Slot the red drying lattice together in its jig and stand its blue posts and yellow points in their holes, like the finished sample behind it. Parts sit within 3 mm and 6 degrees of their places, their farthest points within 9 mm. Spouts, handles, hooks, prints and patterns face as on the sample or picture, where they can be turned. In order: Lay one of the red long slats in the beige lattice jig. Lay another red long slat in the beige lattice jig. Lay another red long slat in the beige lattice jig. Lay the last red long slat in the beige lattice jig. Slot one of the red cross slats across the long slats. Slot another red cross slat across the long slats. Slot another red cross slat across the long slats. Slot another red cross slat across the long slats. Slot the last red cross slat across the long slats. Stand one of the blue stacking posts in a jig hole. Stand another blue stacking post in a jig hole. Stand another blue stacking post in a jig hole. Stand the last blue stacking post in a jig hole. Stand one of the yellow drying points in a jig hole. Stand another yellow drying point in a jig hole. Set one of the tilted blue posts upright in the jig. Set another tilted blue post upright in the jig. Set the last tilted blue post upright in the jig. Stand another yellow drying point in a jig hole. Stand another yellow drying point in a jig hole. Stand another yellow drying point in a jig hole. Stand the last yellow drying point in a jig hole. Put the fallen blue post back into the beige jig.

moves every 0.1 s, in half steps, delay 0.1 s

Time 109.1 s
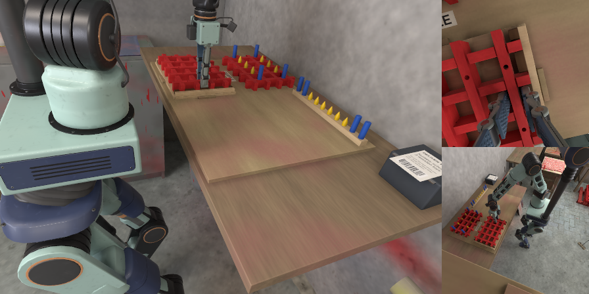C536 R494588464501600500537499407022e455456414

R500498500
R500490500
R500480500
R500470500
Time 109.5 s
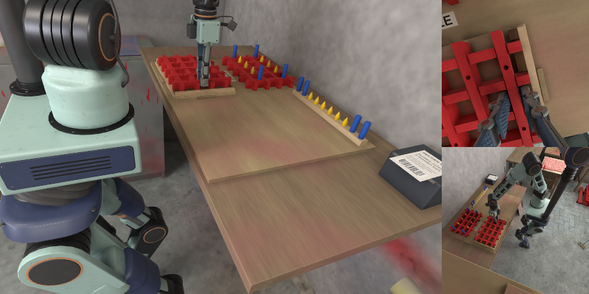C536 R494586464501600500537499407022e455456414

R500466500
R501478502
hold
R500500500
